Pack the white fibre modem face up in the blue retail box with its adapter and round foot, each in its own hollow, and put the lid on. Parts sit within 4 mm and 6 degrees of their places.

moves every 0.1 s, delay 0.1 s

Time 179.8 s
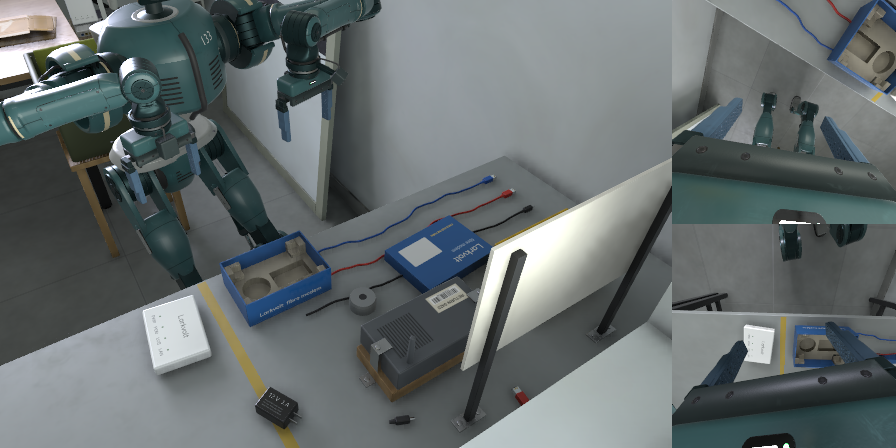C542 R420656452500600500569499572110e349613429 L484653498500600499431499428110e515609567

hold
B502501498
B507505493
B514511485
B521517477
B527522470
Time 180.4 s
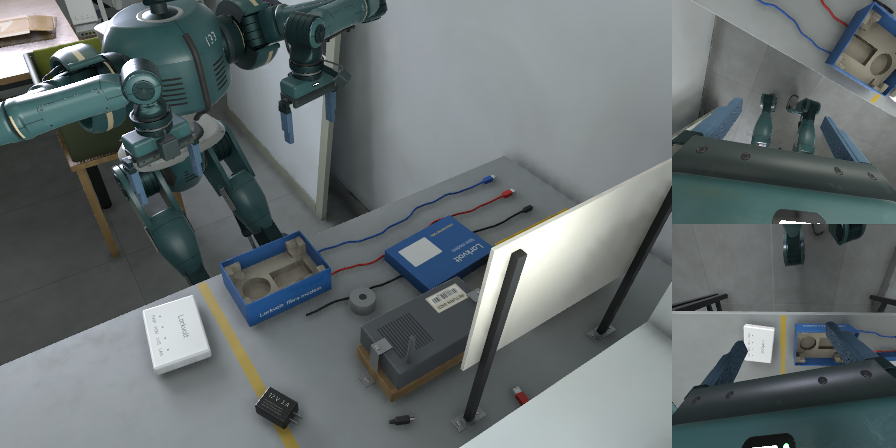C542 R422656451501600500571499570110e350613429 L486653495500600499429499430110e518609564

B533526465
B538529459
B542531455
B545534451
B548535450
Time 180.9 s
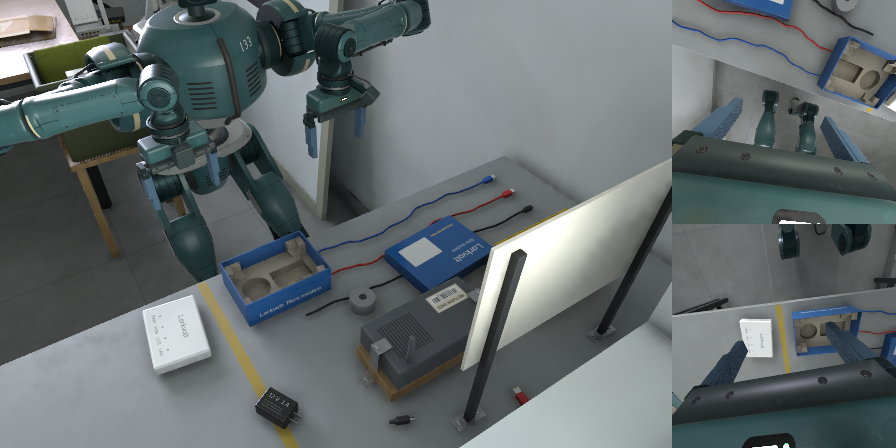C542 R431656444501600500580499560110e356613433 L501653479500600499419499441110e541609544

B549536449
B548535449
B546535450
B543533453
B540530457
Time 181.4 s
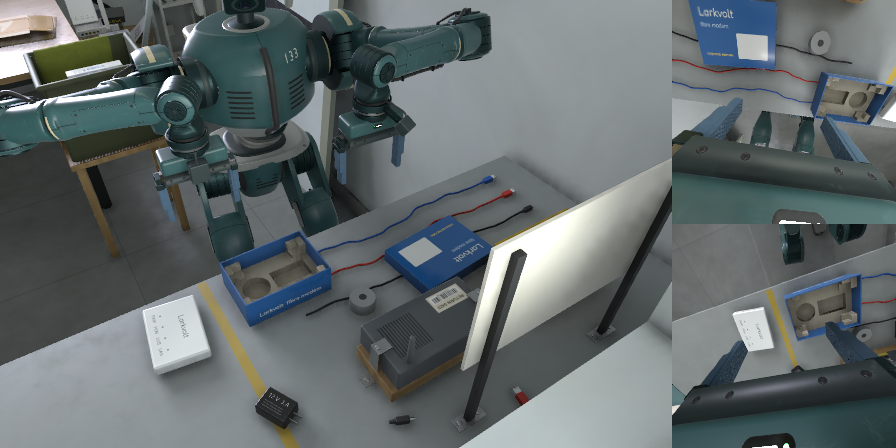C542 R441656434501600500590499544110e365613437 L516653455499600499410499456110e567609512

B536526462
B530523467
B524519474
B517514481
B510508489
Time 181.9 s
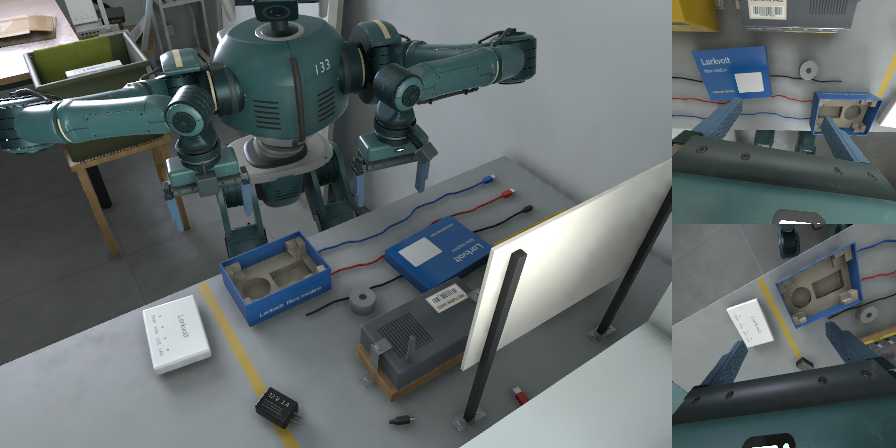C542 R447656426501600500595499533110e372613439 L524653438499600500405499468110e582609486

hold
hold
hold
hold
hold
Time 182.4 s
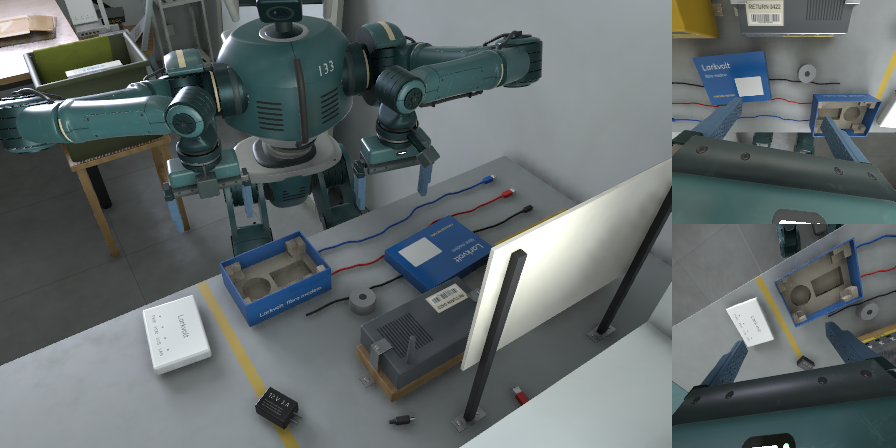C542 R447656426501600500595499532110e373613439 L524653437499600499405499469110e584609483

R502503496500505500460
R504506490500511500460
R507509484500518500460
R509512480500524500500
R511514477500528500500
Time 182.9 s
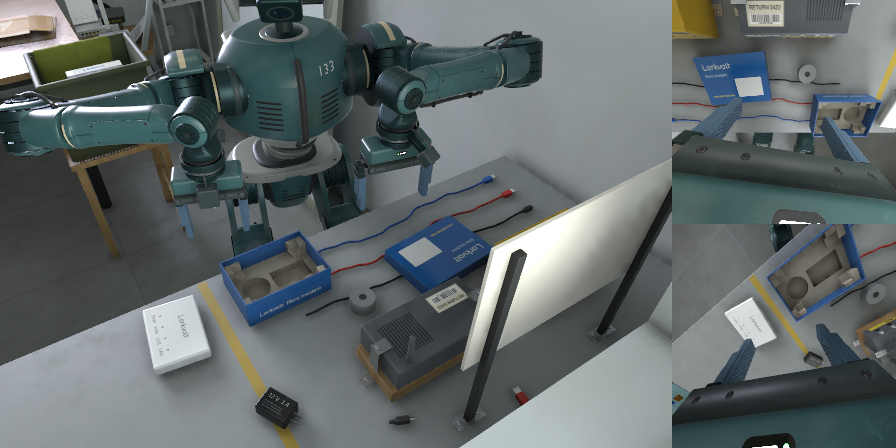C542 R449658421501600500599499513082e375613437 L524653437499600499405499469110e584609483

R512515474500530500500
R512515473500530500500e515499490
R512515474499530500500e515498491
R512515474499530500500
R511516474500531500500
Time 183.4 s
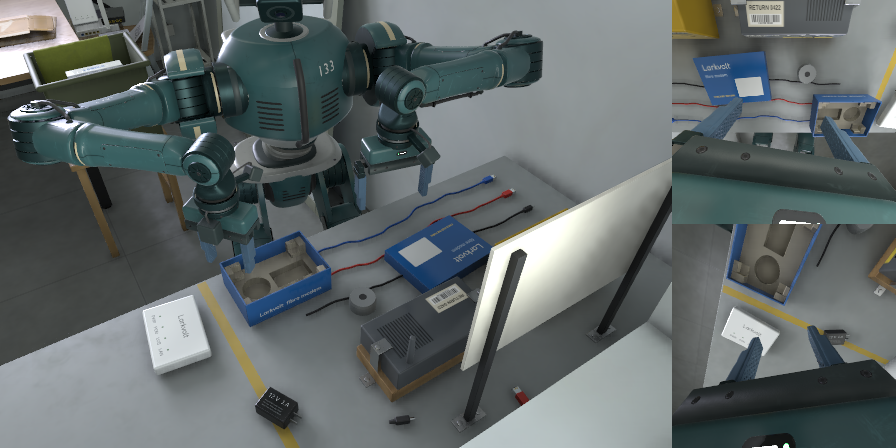C542 R455666408500600500592500460064e382613432 L524653437499600499405499469110e584609483

R511516474500531500500
R512515474499531500500
R512515474499530500500
R512515474500530500500
R512515474500530500500e521502492
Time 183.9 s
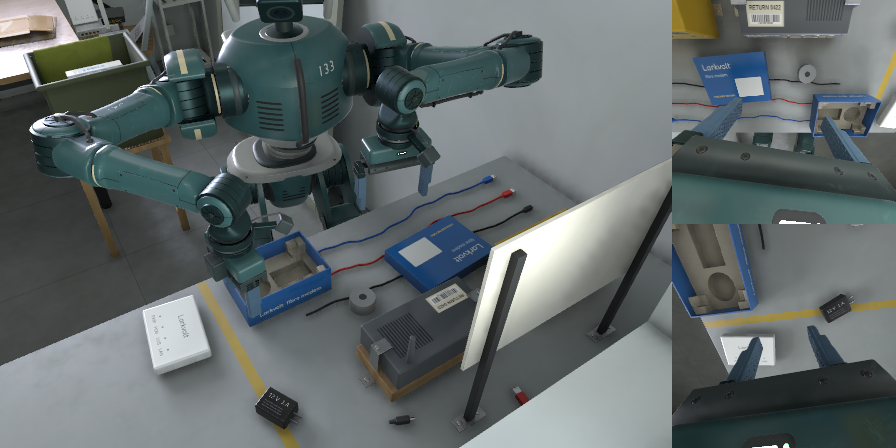C542 R462674394500600500557500418064e392616427 L525653437499600499405499469110e584609483

R512515474499531500500
R512515474499531500500
R512516474499530500500
R512516474500530500500
R512515473499531500500
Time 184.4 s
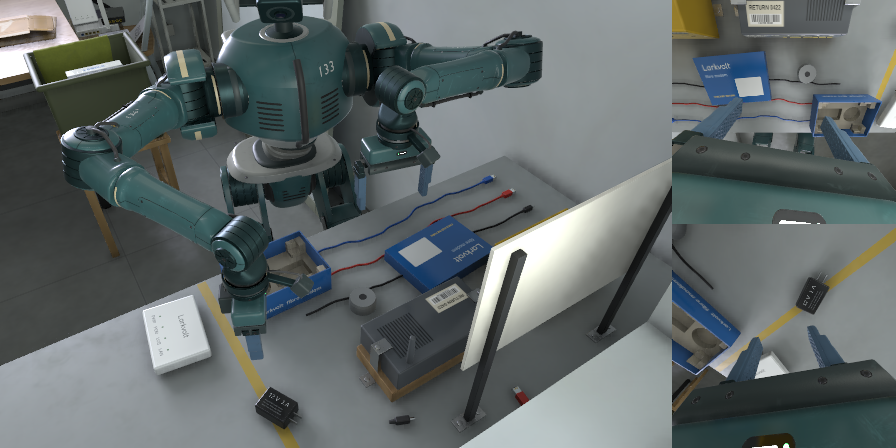C542 R468683380500600500505500400064e404618422 L524653437499600499405499469110e584609483

R512517474499531500500
R511519475499529500500
R510524478500526500500
R508528482500521500500
R505527489499512500500
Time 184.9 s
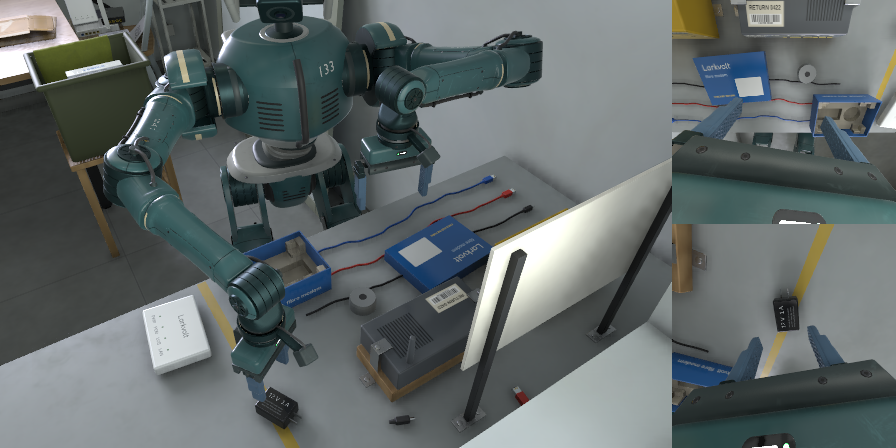C542 R474693368500600501455501411064e419625420 L524653437499600499405499469110e584609483

R502520495499505500500
R500510499
hold
hold
hold
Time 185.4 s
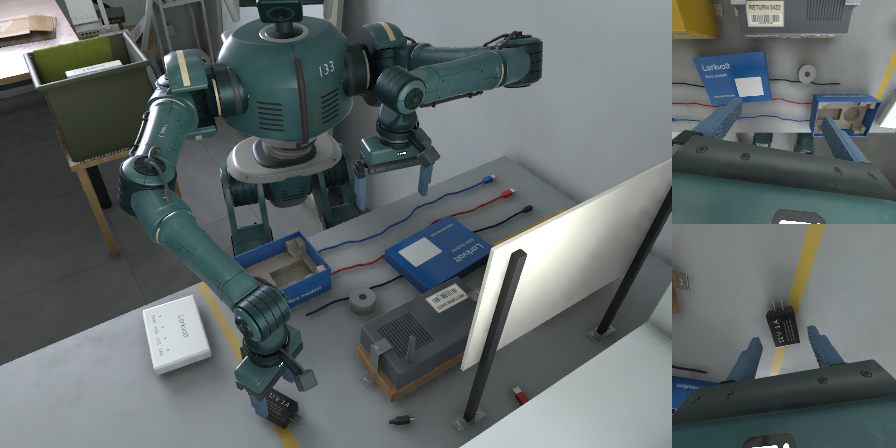C542 R475700366500600500448500415064e423631419 L524653437499600499405499469110e584609483

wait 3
R501508500
R501515501
R501518501
R500516500
R500514500
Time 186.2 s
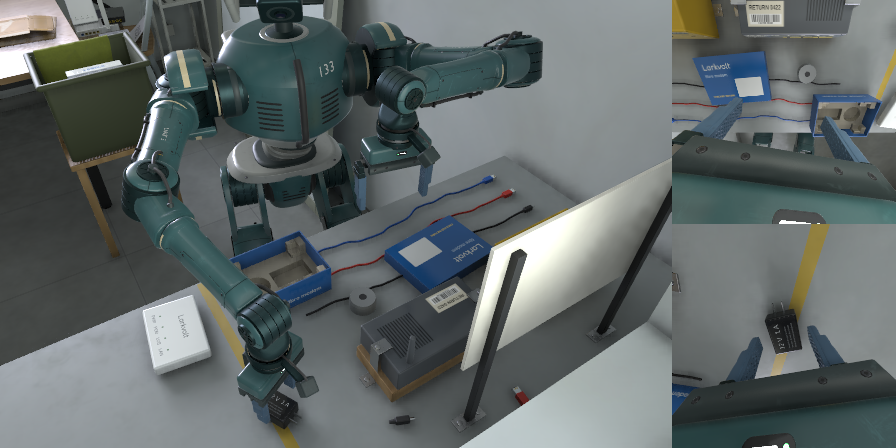C542 R475705366500600500448500414064e424633419 L524653437499600499405499469110e584609483

R500511501
R500506500
hold
hold
hold
R500500500500499500476
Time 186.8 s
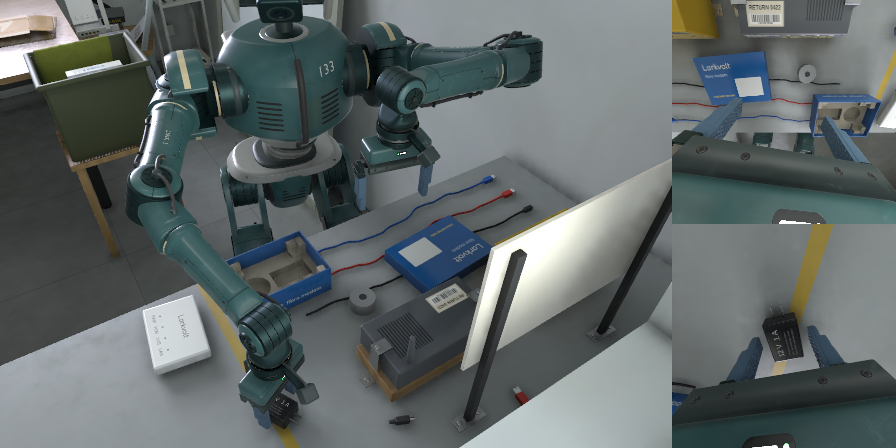C542 R475709366500600500448500415064e425636419 L524653437499600499405499469110e584609483

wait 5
R500500500500500500495
hold
hold
hold
hold
R500490500 L500500500500500500463
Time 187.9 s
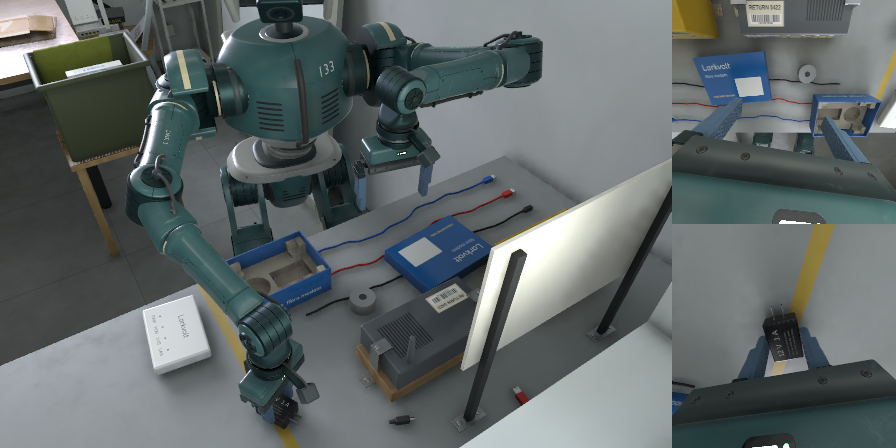C542 R475709366500600500449500414044e425636419 L524653437499600499405499469110e584609483

R500479500
R500465500501500499500
R500458503
R500456514500495500500e483471502
R501462529500488500500e476470503
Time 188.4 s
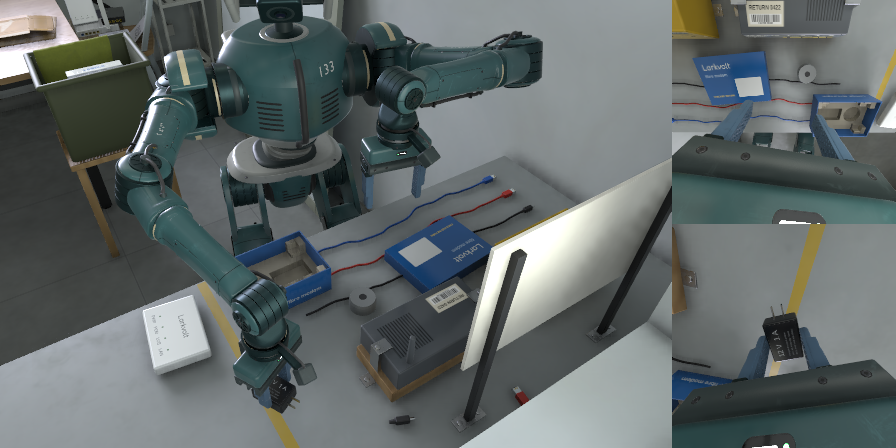C542 R475694367501600501449501414044e422629419 L524653436499600499405499469079e584609483

R500477543500482500500
R500492552500479500500
R500499556500477500500
R500500557501477500500
R501500557501477500500
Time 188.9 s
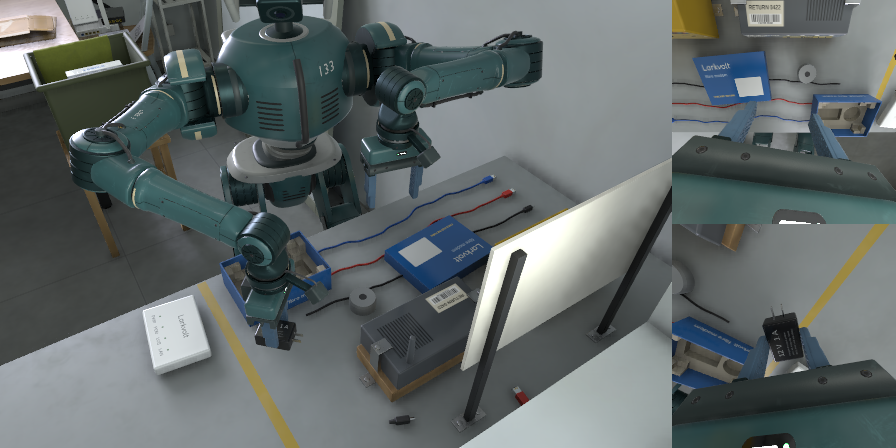C542 R475686391501600499482500402044e407619422 L524653437499600499405499469073e584609483

R501501557500476500500
R501500557500476500500e489494504
R501500556501477500500e494494503 L499501500500501500500
R501500556501477500500e497495502 L497509498500504500500
R501501555500477500500e501495501 L494518495500508500500
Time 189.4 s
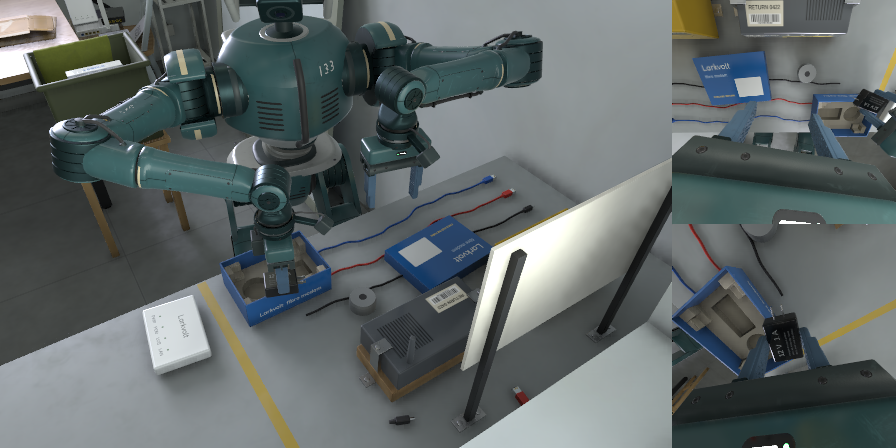C542 R475686421501600500523500403044e400616424 L524654436499600499405499470073e584609482

R501503550500480500500 L490529491500512500500
R501506542501483500500 L487538489500516500500
R501509527501489500500 L484545487500520500500
R500511514500494500500 L483549486499521500500
R500508505 L483551486499521500500e486524483
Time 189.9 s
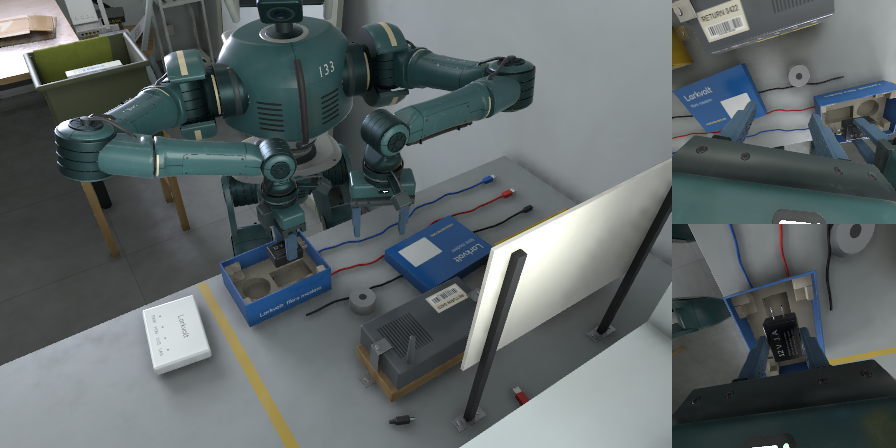C542 R475689441501600500550499414044e403615423 L518672431499600500400499497073e581617476

L484550487500520501500e486524485
L488545491500515501500e489522489
L492540494499509500500
R500500500 L496530497499505500500
L498520499
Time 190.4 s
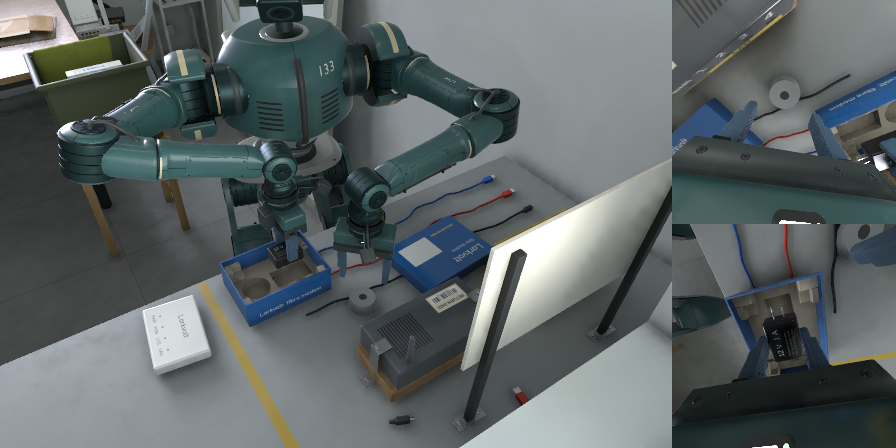C542 R475690442501600500551499414044e403616423 L512696426499600499403500524073e574629469

L500510500
hold
hold
hold
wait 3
R500508501500499500500 L501503499
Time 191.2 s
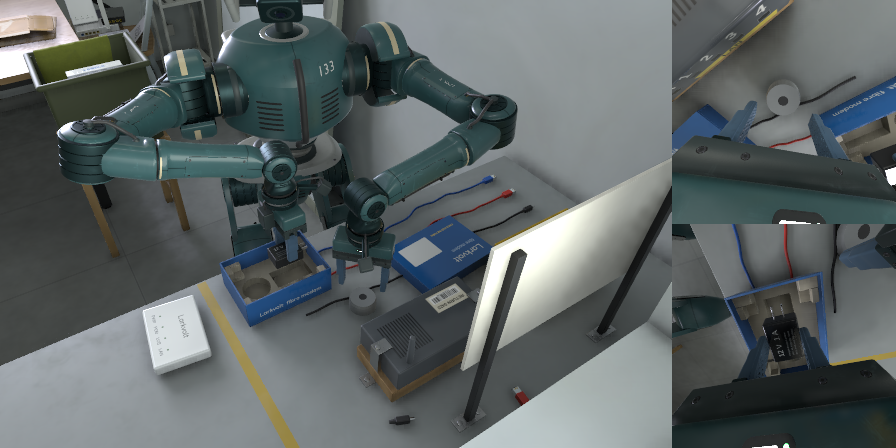C542 R474690442501600500551499414044e403616423 L512700426499600499403499525073e574632468

R500517501 L501507499
R499523501500499500500 L502511499
R499523501500499499500 L501512499
R499520501 L501511499
R500516501 L500509499
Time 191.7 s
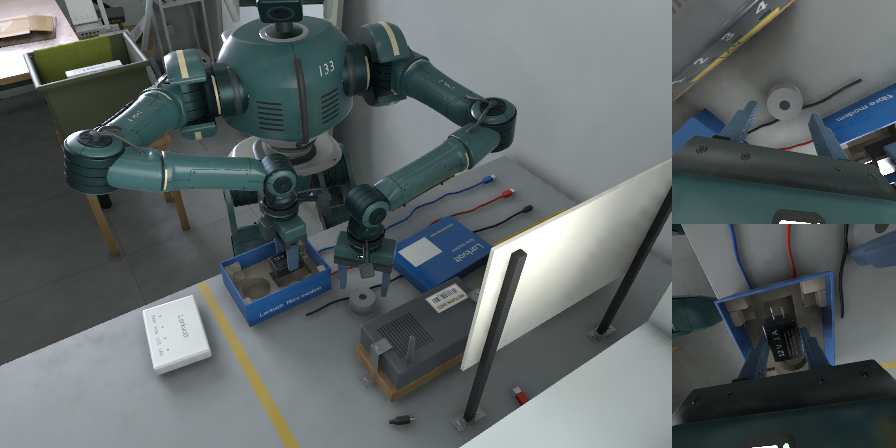C542 R474699443501600500553499415044e404621422 L512703425499600499403499524073e574634468

R500513500 L500508500
R500512500 L500507500
R500511500 L500506500
R500509500 L500505500
R500505500
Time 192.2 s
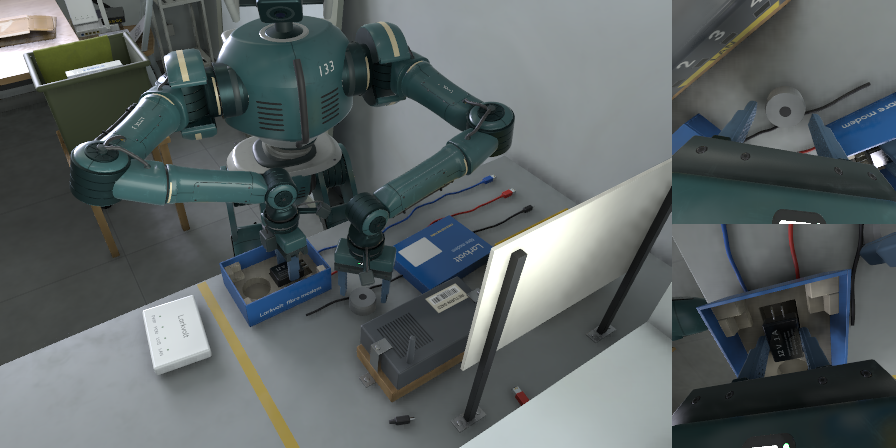C542 R474706443502600500553499415044e405625421 L512707425499600499403499524073e573636468

hold
hold
R500500500500500500511 L500500500500500500479
hold
hold
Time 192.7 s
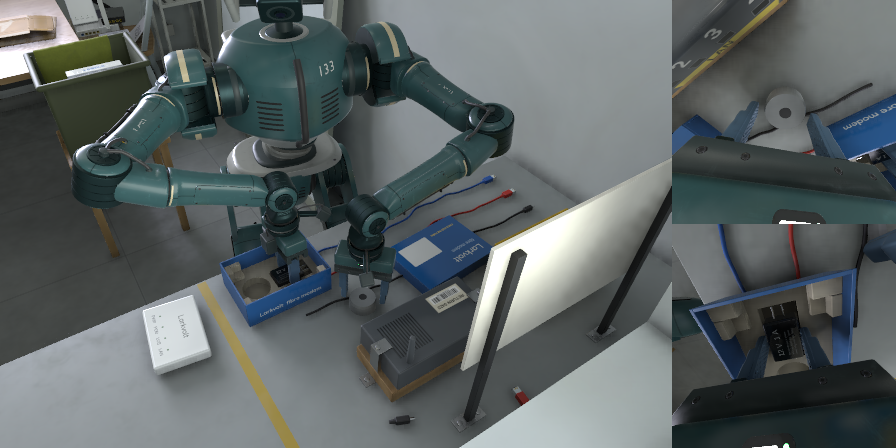C542 R474707443502600500553499415050e406626421 L512708425499600499403499524064e573637468

hold
hold
hold
R500490500500500501540
R500479500500500501540e499485502
R498466499501501501540e493478504
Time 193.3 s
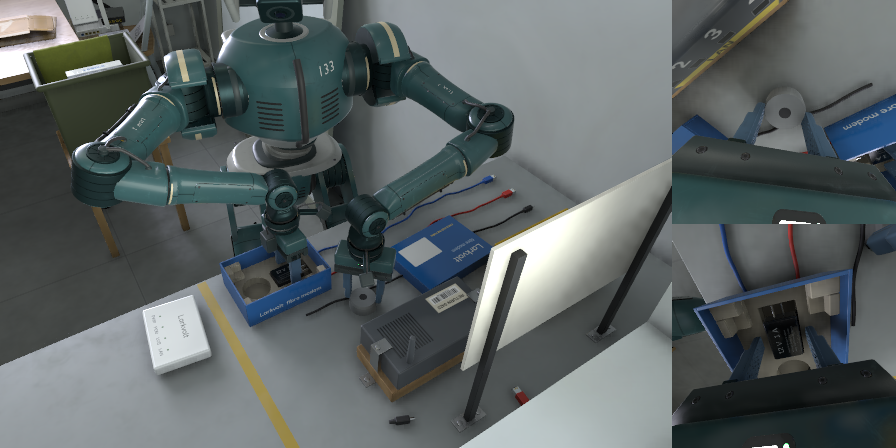C542 R474705443501600500553499415063e406625421 L512708425499600499403499524052e573637468

R494460497501505500540e486477507 L500498500
R484467489500515500533 L500490500
R474481483500525501500 L500480500
R468493479501530501500 L499466499
R466499478501530500500 L496457500501501500500
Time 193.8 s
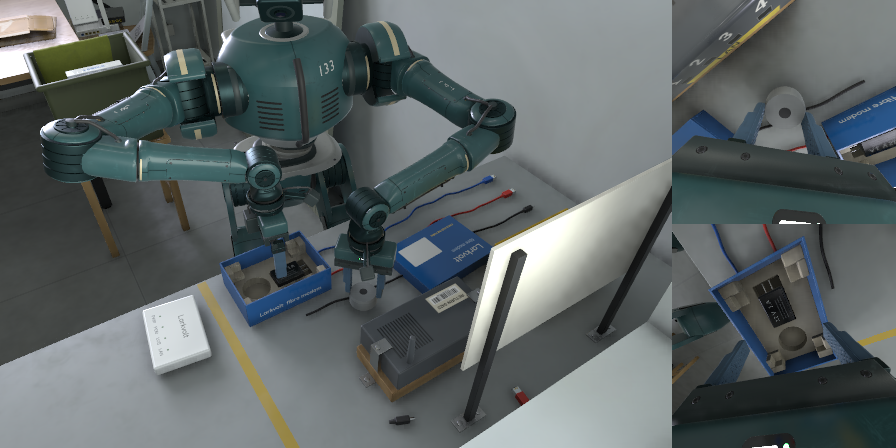C542 R467690437500600501530500405108e396617425 L512703425499600499403499525052e574635468

R466501478500530500500 L484457502501506499500
R467501478499530501500 L469464504500513499500
R467501478500531501500e472503518 L454479505500519500500
R467502478500531501500e472502519 L447492506500522500500
R467501478500530500500 L443500506500523500500
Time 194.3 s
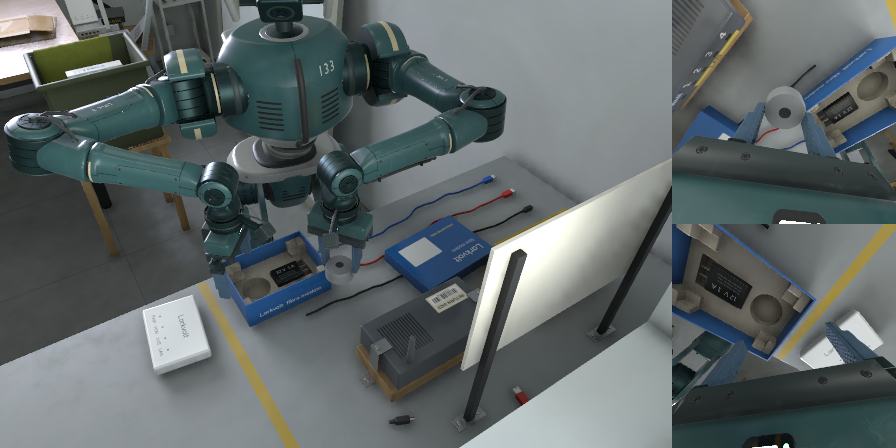C542 R449690426501600501475501403110e377619434 L498686427499600500410500544052e566626464

R467501478500530500500 L443500506500523501500
R467501478500530501500 L443500507500523501500
R468501478500530501500 L444500507499523500500
R468501479500530501500 L450502506499521500500
R468504479500529500500 L457505505500517501500
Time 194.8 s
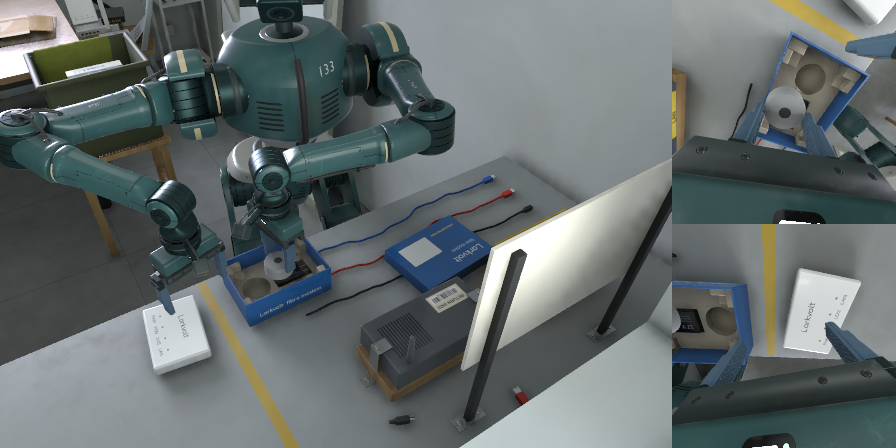C542 R432691413501600501428501431110e365623443 L468686430500600499436500576052e542627456

R472513482500525501500 L472509504500511501500
R479521486500520501500 L485511502500506501500
R489522492499511501500e500503500 L495508500
R496518497499504500500
R500509499
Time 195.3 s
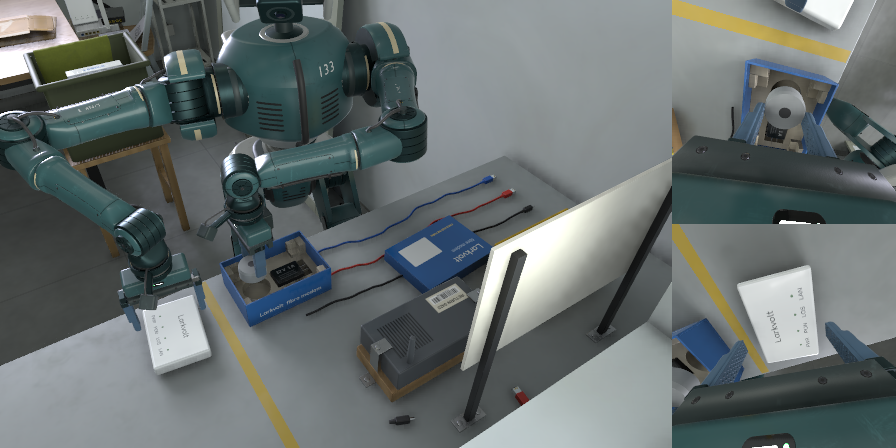C542 R422699406500600501409501460110e361626447 L458690431499600500447500585052e530630455

R500503500
R500500500
hold
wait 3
R501504500 L500508501500501499500
R501508499 L500517502
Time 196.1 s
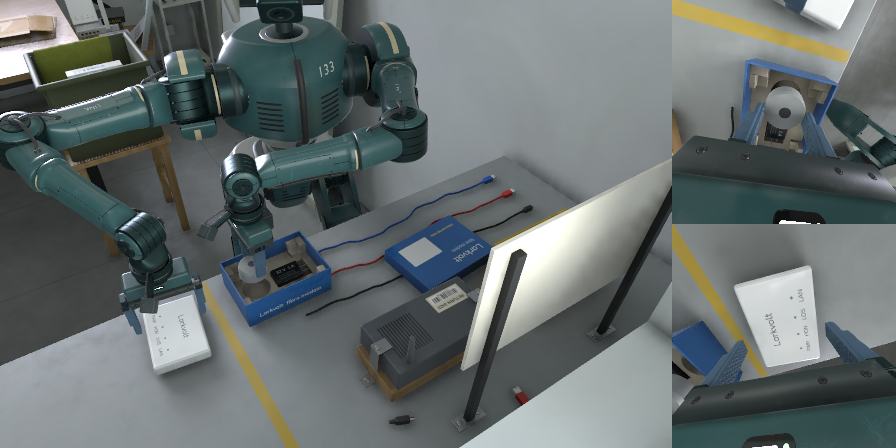C542 R422701406500600501409501460110e361626447 L458690431499600500447500585052e530630455

R501512499 L500523503
R501512499499500500500 L500523503
R500511500 L500520502
R500510500 L500516501
R500509500 L500513500
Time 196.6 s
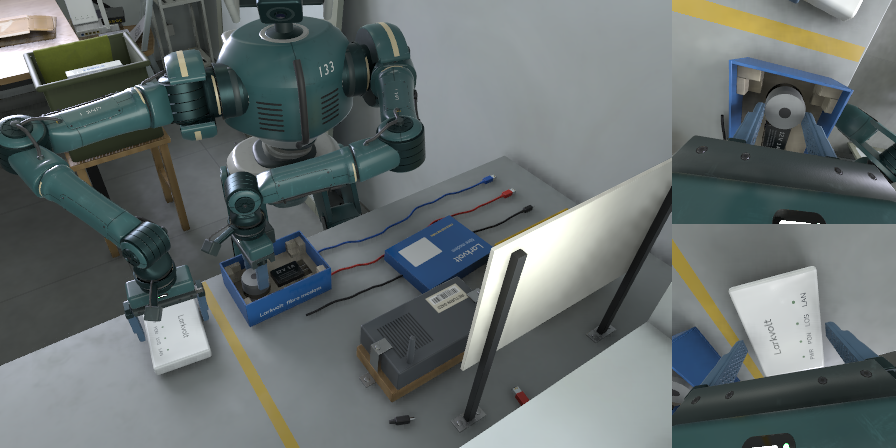C542 R422706406500600500409500460110e362628446 L458701432500600500448500585052e529635455

R500508500 L500512500
R500507500 L500511500
R500506500 L500509500
L500505500
R500501500 L500502500
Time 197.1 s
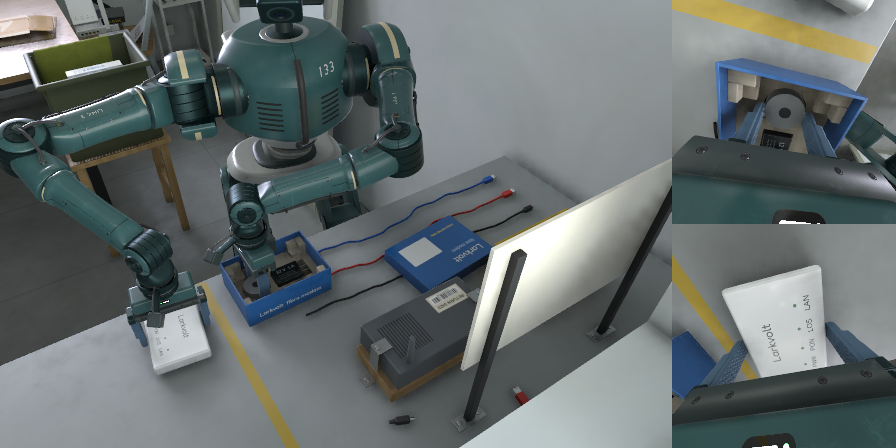C542 R422710406500600500409500460110e363629445 L458707432499600500448500585052e529638455

hold
hold
R500500500500500500492 L500500501500500499512
hold
L500500500
R500500500500500500495
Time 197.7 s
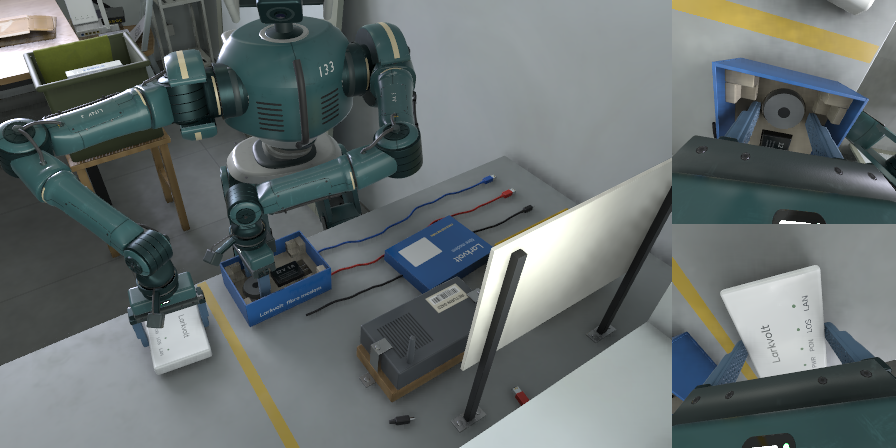C542 R422710406500600500409500460105e363629445 L458707432500600500448501585064e528638455

hold
hold
R500490500 L500491500
R500479500 L500480500
R501465500 L502467500
R502457501500501500500 L506461502500498501500
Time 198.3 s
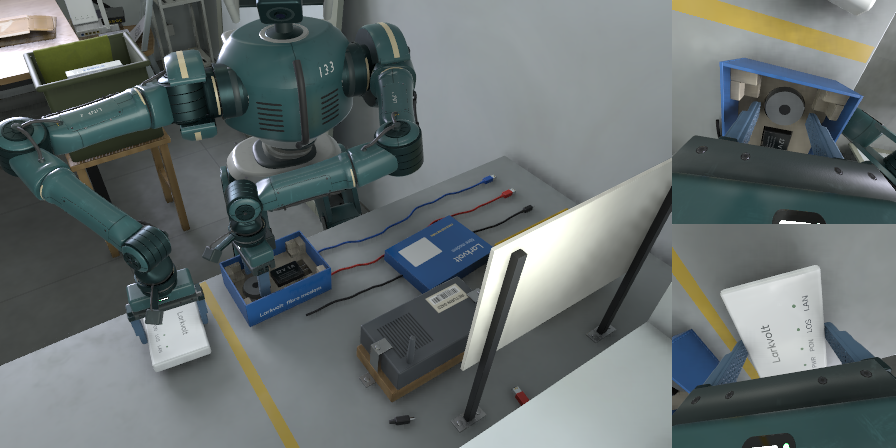C542 R422706406501600500409500460105e362628446 L458703432500600500448500585064e529636455

R510454506501508500500e500486502 L522467507500493501500
R518458512501516500500e505483497 L538479512500489500500
R527473518500523500500e509487492 L549491514500485500500
R532488521500528500500 L552497516500484500500
R533498523500530500500 L553500517500484500500e552494515
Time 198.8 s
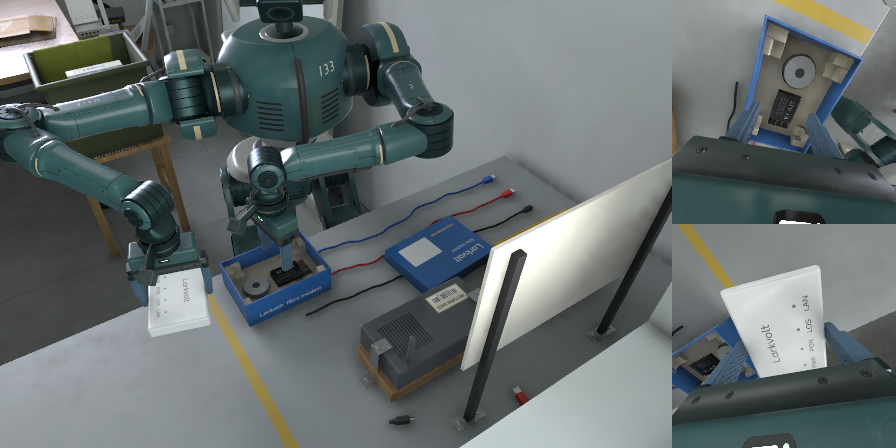C542 R429686410501600500402501479105e362622446 L471689436499600499436500577064e545628456

R534499523500530500500 L553501517501484500500e551493519
R534499523500530500500 L553501516501483500500
R534499522500531500500 L553501516501483499500
R534500522500531500500 L552500517500484499500
R534500522500531500500e530488481 L552501517500484499500
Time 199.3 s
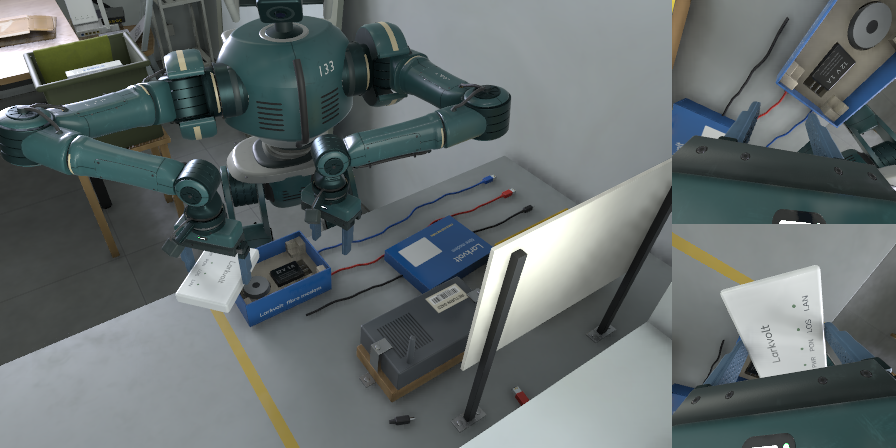C542 R446686423500600500405500532105e373617437 L499689445499600499416500555064e571626467

R534499523500530500500e533487482 L552501517501484500500
R533499522500530500500e534490483 L551500516501484500500
R530502520500527500500e532494485 L546500514500486500500
R526506517500523499500e529495488 L539500512500488499500
R517509511500516499500 L528500509501491499500
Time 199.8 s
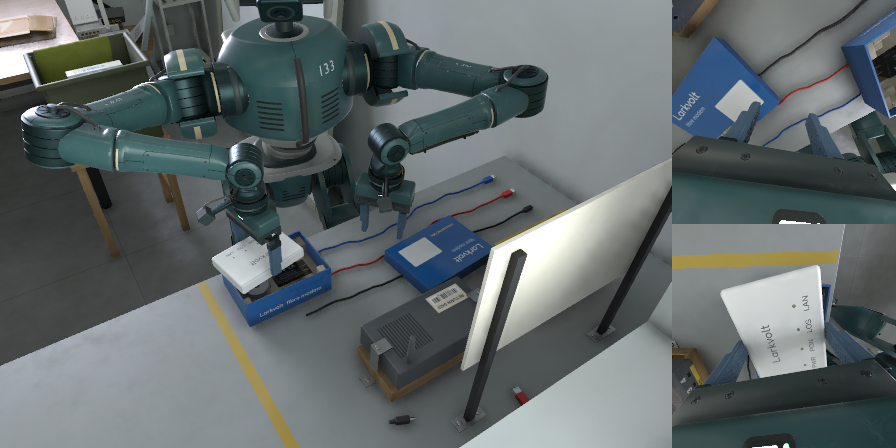C542 R463686434500600500435500576105e390612428 L525689454499600499404499529064e593626488

R509511506500509500500 L518500506501494499500
R503508502500504500500 L509500503500497500500
hold
R500499500
hold
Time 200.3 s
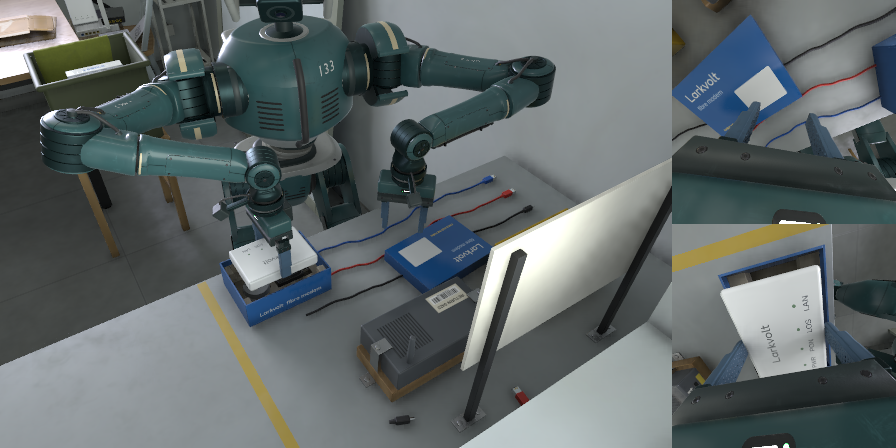C542 R468690438500600500448500585105e397613426 L534689457499600499402499520064e598626497

hold
hold
hold
R500507502
R500515503
R500518503
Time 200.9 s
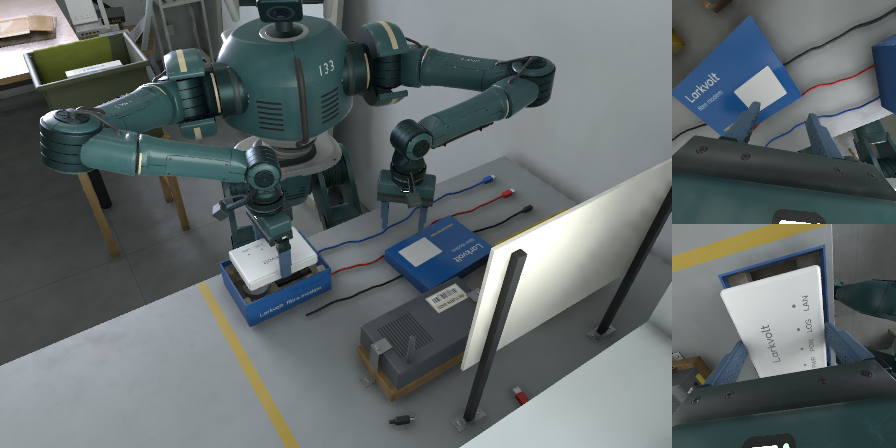C542 R468691438500600500448500585105e397613425 L534689457499600499402499520064e598626496

R500515501
R500513500500500499500
R500512500
R500511500
R500509500
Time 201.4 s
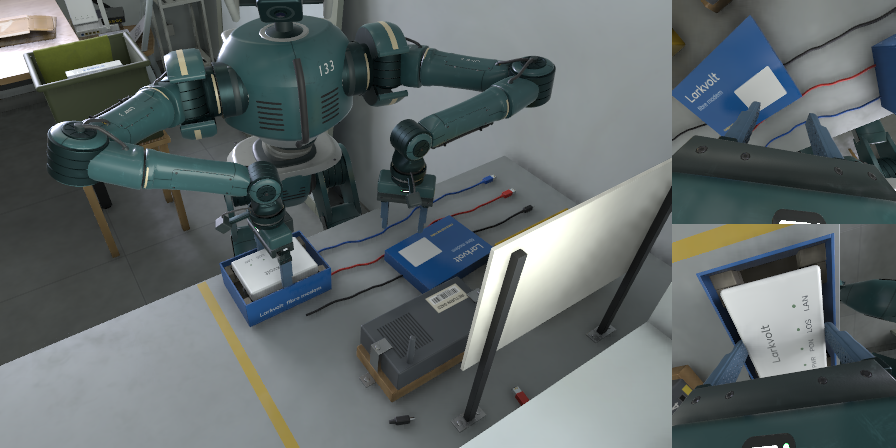C542 R468699439501600500448500585105e398618424 L534689457499600499402499520064e598626496

R500505500
hold
hold
R500501500500500500510
R500501500500500500503
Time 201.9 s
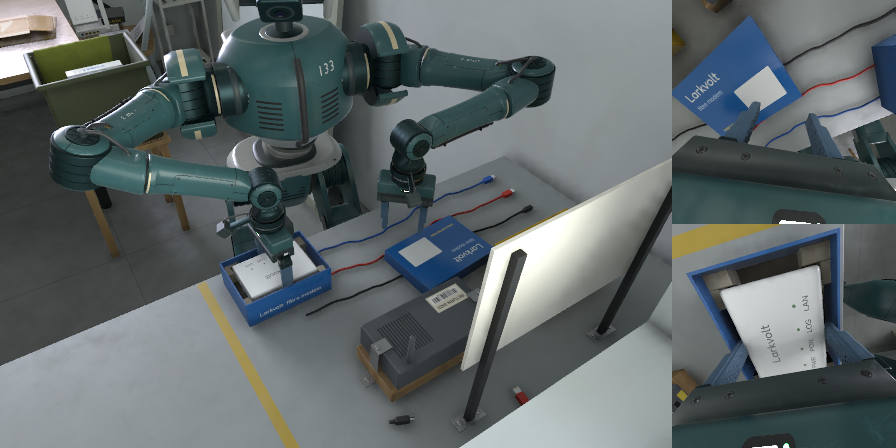C542 R468702439501600501448500585105e399619424 L534689457499600499402499520064e598626496

hold
R500500500500500500497
R500496500
R500489500
R500481500e497487504
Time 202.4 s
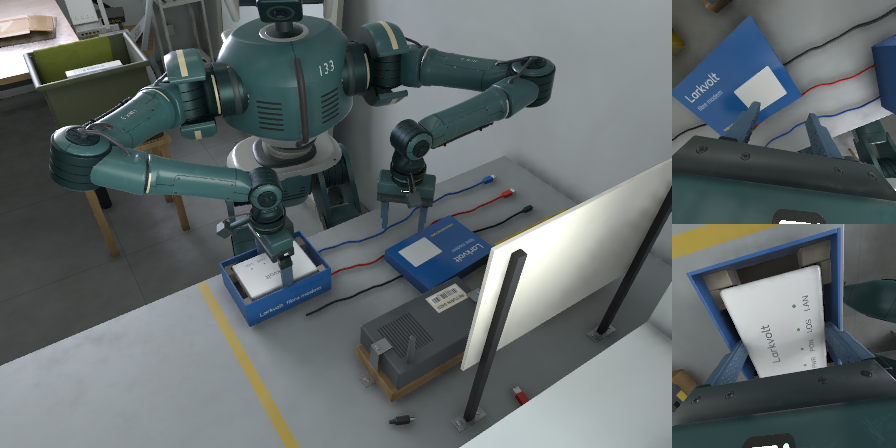C542 R468701439501600501448500585105e398619424 L534689457499600499402499520064e598626496

R501475500
R500475500
R500481500
R500489500
R500495500
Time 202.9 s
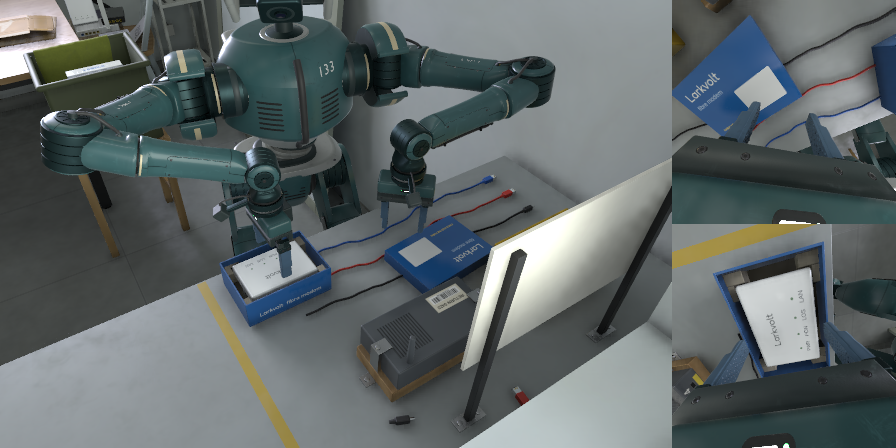C542 R468691439501600501448500585105e396613426 L534689457499600499402499520064e598626497

hold
hold
hold
R509501500500499500460 L508501503500496500460
R520501500500499500460 L517501507500491500460
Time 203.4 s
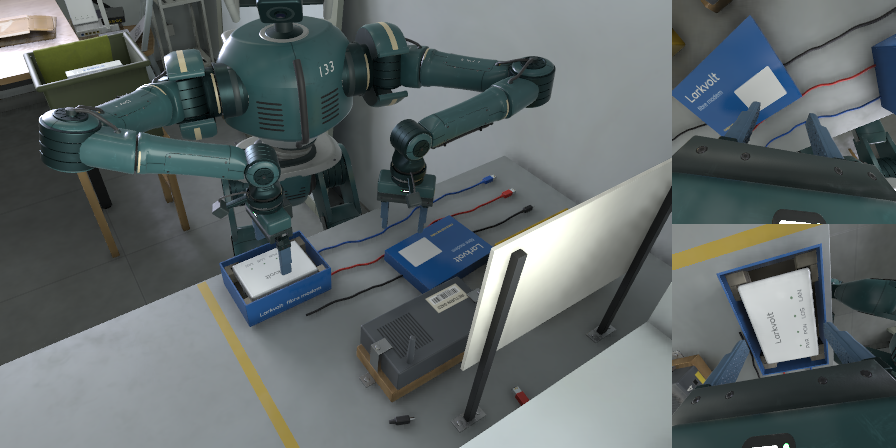C542 R468689439501600501448500585105e396612426 L534689457499600499402499519064e598626497

R533501501500499500460 L528501511500486500460
R541501500500499500460 L536501514500482499460
R549502500499498500460 L543501517500478499460
R553502501499498500460e555500496 L547501519500476500467e513502554
R555501501500498500460 L548501520501475500500
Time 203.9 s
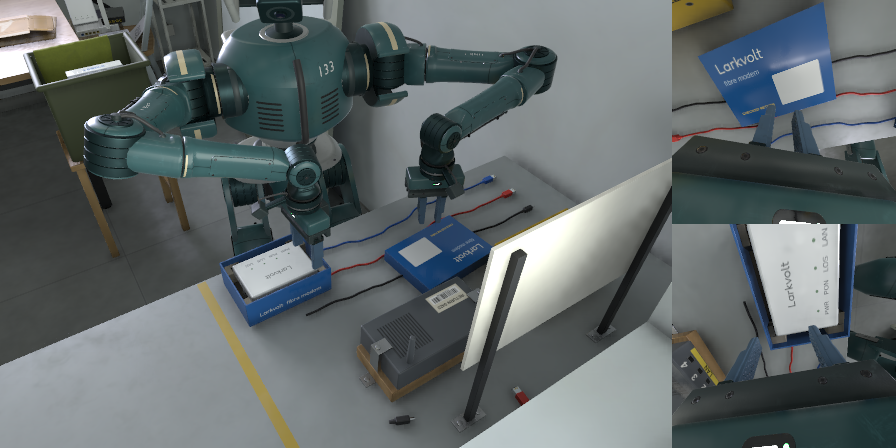C542 R488690439500600500445500584062e415613422 L552690464500600499401500488020e605628514

R555501501500498499460 L548501519501475500500
R555502500500498499460 L548503519501475499500
R555502500500498499460 L545507518500476499500
R554504500500498500500 L535516514500482499500
R551508500499498500500 L522523509500489500500
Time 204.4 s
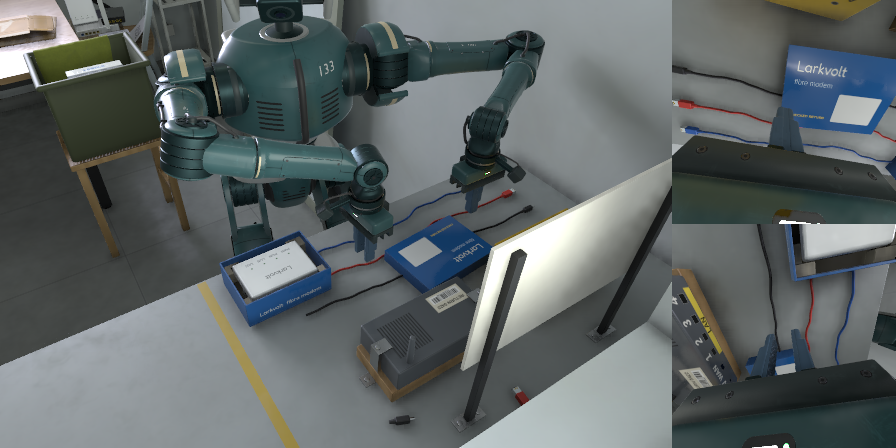C542 R517691440501600501443500582017e442616424 L576692473500600499415500447000e607631541

R540518500 L511523504500494500500
R525526500499499499500 L504517502
R511525499 L500509500
R504519499
R501510499
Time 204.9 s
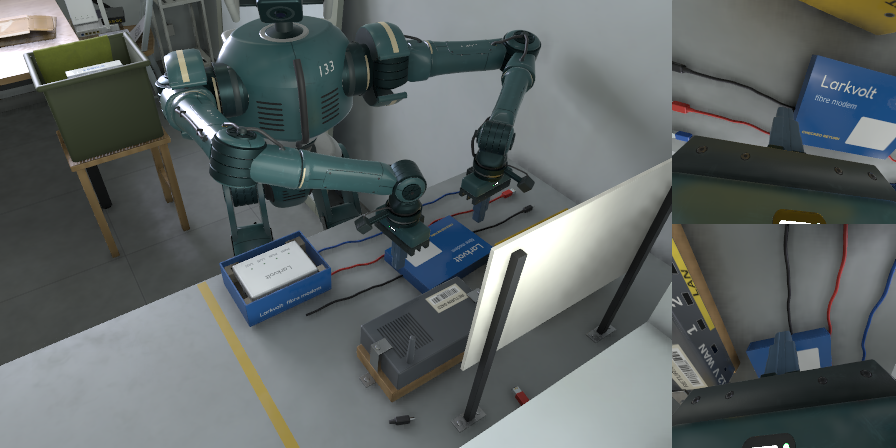C542 R532701440501600500441501581000e459624430 L580701475500600500419500441000e606633545

hold
R499500500500500500500
R499500500
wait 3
R503506501 L500506497
R505513502 L500513494
R505518503 L500518494500501500500
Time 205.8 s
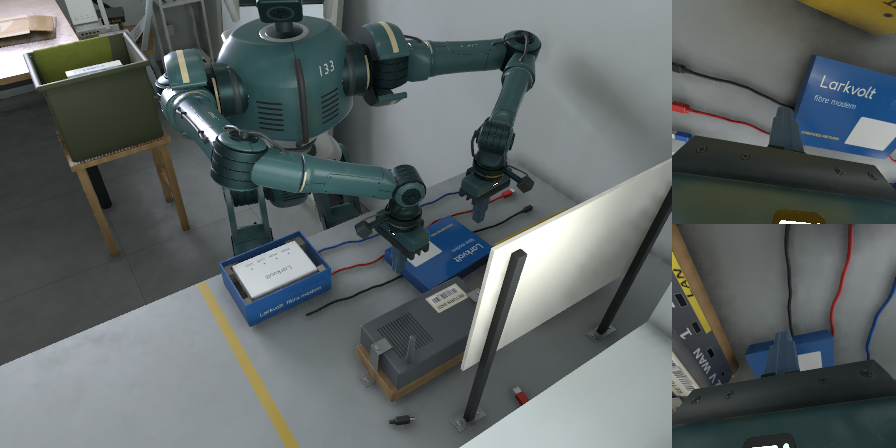C542 R532703440501600500441501581000e460626430 L580702475500600499419500441000e606633545

R503518502 L499519496
R503516502 L497516497
R503513502 L497513498
R504507502 L496507497
R504502503 L496503497
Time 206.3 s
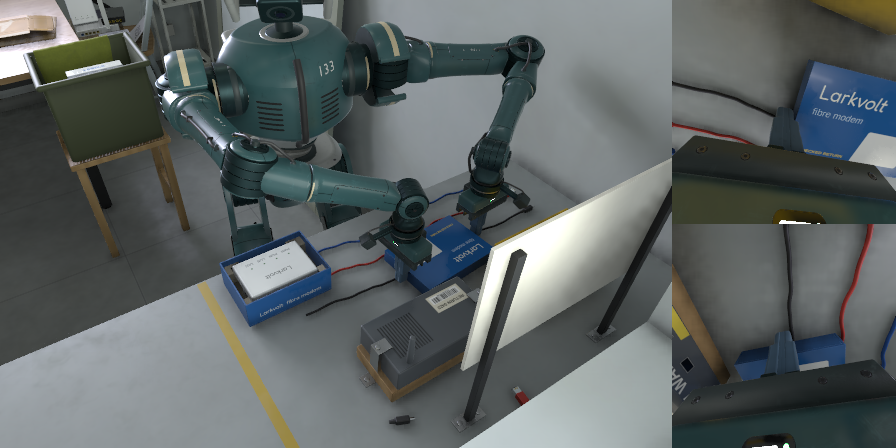C542 R534712442501600500441501581000e463632432 L579710473500600500419500442000e607634540

R503500502 L497500497
R502498502 L499499499
R502491502 L499492499
R501482501 L499482499
R501472501 L498471499
